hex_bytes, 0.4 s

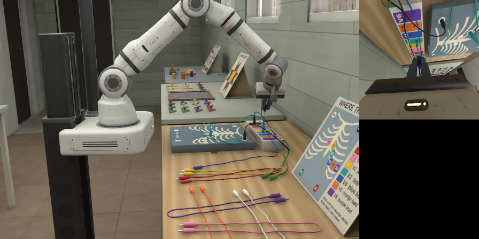R 343 341 1615, -3 79 61, -100 -3 -1, 11. Base. Camera 1312, -1 23 97, 100 3 0

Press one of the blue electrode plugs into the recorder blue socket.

9A47B9ACF8037F9795FEF800800800
